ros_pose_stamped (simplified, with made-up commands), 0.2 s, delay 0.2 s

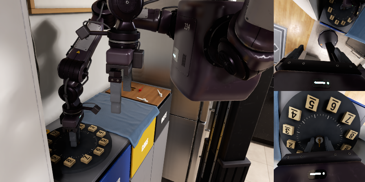R 486 -64 50, 0 -1 -100, 15 99 -1, 34. L 329 160 342, 0 0 -100, -28 -96 0, 110. Base. Camera 365 605 553, -14 -90 -40, -99 14 5
right_pose: {position: {x: 0.4860, y: -0.0641, z: 0.0500}, orientation: {x: 0.076, y: 0.997, z: -0.003, w: 0.000}}
right_gripper: {position: 0.0344}
left_pose: {position: {x: 0.3286, y: 0.1604, z: 0.3416}, orientation: {x: 0.990, y: -0.143, z: 0.001, w: 0.001}}
left_gripper: {position: 0.1100}
base: {forward: 0.0000, left: 0.0000, turn_left: 0.000}

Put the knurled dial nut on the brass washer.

right_pose: {position: {x: 0.4865, y: -0.0640, z: 0.0502}, orientation: {x: -0.342, y: 0.940, z: -0.003, w: 0.000}}
left_pose: {position: {x: 0.3285, y: 0.1607, z: 0.3416}, orientation: {x: 0.990, y: -0.143, z: 0.001, w: 0.000}}
base: {forward: 0.0000, left: 0.0001, turn_left: 0.000}
